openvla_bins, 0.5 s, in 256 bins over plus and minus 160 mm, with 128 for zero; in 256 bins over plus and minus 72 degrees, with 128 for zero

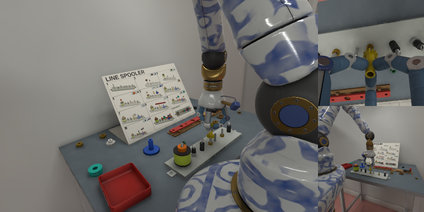R 185 83 631, 6 93 35, -100 6 0, 9, tips 0 -13 132, 10 6 132, -11 6 132. Base. Camera 1185, -8 -94 -35

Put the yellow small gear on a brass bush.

129 137 131 128 128 128 0 128 128 128 128 128 128 128 128 128 128 128 128
